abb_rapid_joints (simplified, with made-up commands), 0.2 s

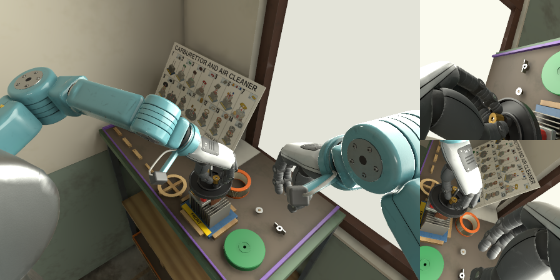R joints 141 64 -93 109 111 -76 9, 478 -239 265, 0 0 -100, 76 65 0, 22, tips 15 28 125, 24 65 125, 7 66 126. L joints 118 12 -86 99 72 -69 34, 522 -74 165, 22 11 -97, -58 81 -4, 10, tips 18 -35 123, 24 -60 124, 6 -60 124. Torso joints 198. Base. Camera 160 -263 620, 67 38 -64, 52 -85 4
T_ROB_R: MoveAbsJ [140.6,63.5,-92.8,109.2,111.0,-76.3,9.4], v10, fine, tool0;
T_ROB_R: g_MoveTo 22.3;
T_ROB_R: Set_thumb [15.0,28.1,124.8];
T_ROB_R: Set_index [24.0,65.2,125.3];
T_ROB_R: Set_middle [6.6,65.6,125.8];
T_ROB_L: MoveAbsJ [118.2,11.9,-86.2,98.8,72.1,-68.7,34.4], v10, fine, tool0;
T_ROB_L: g_MoveTo 10.1;
T_ROB_L: Set_thumb [18.0,-34.8,122.8];
T_ROB_L: Set_index [23.6,-59.9,124.4];
T_ROB_L: Set_middle [5.6,-60.0,124.2];
Set_torso [197.8];
Set_base [0.0,0.0,0.0];

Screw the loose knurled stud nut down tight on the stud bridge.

T_ROB_R: MoveAbsJ [140.5,63.5,-92.8,109.2,111.0,-76.3,9.4], v10, fine, tool0;
T_ROB_R: g_MoveTo 22.7;
T_ROB_R: Set_thumb [15.2,28.1,124.8];
T_ROB_R: Set_index [24.0,65.1,125.4];
T_ROB_R: Set_middle [6.6,65.5,125.8];
T_ROB_L: MoveAbsJ [122.0,2.5,-89.1,94.2,67.4,-85.2,62.8], v200, fine, tool0;
T_ROB_L: g_MoveTo 9.5;
T_ROB_L: Set_thumb [18.3,-35.8,122.3];
T_ROB_L: Set_index [23.5,-59.9,124.3];
T_ROB_L: Set_middle [5.5,-59.7,124.1];
Set_base [0.1,0.2,0.0];
